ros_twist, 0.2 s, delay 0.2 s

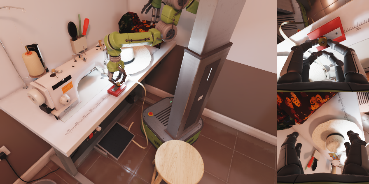R 371 32 1008, 27 21 -94, -96 18 -23, 126, tips 18 -74 147, 18 74 147, -18 74 147, -18 -74 147. L 116 460 806, 0 0 -100, 11 99 0, 19, tips 19 17 146, 18 -18 146, -18 -6 146, -18 4 146. Base. Camera -578 838 1455, 58 -45 -68, -59 -81 3

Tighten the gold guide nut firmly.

right_twist: {linear: {x: 0.000, y: 0.000, z: 0.000}, angular: {x: 0.00, y: 0.00, z: 0.00}}
right_gripper: {position: 0.126}
right_thumb: {thumb_x: 0.000, thumb_y: 0.000, thumb_z: 0.000}
right_index: {index_x: 0.000, index_y: 0.000, index_z: 0.000}
right_middle: {middle_x: 0.000, middle_y: 0.000, middle_z: 0.000}
right_ring: {ring_x: 0.000, ring_y: 0.000, ring_z: 0.000}
left_twist: {linear: {x: -0.001, y: -0.008, z: 0.000}, angular: {x: 0.00, y: 0.00, z: -0.51}}
left_gripper: {position: 0.004}
left_thumb: {thumb_x: 0.000, thumb_y: 0.000, thumb_z: 0.000}
left_index: {index_x: 0.000, index_y: 0.000, index_z: 0.000}
left_middle: {middle_x: 0.000, middle_y: 0.000, middle_z: 0.000}
left_ring: {ring_x: 0.000, ring_y: 0.000, ring_z: 0.000}
cmd_vel: {linear: {x: 0.000, y: 0.000}, angular: {z: 0.00}}
